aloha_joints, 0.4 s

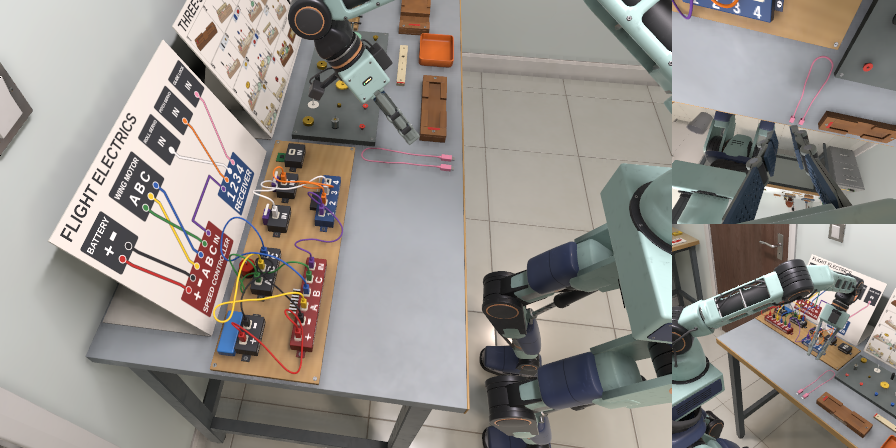R joints 44 61 46 72 -41 101 -22, 443 -199 127, -60 1 -80, 36 -89 -28, 24. Torso joints 356. Base. Camera 478 473 764, 8 -57 -82, -99 -13 -1
[0.764, 1.073, 0.802, 1.260, -0.712, 1.755, -0.381, 0.17, 0.356, 0.000, 0.000, 0.000]

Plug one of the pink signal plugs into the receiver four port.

[0.735, 1.138, 0.704, 1.256, -0.713, 1.830, -0.172, 0.17, 0.357, 0.000, 0.000, 0.000]
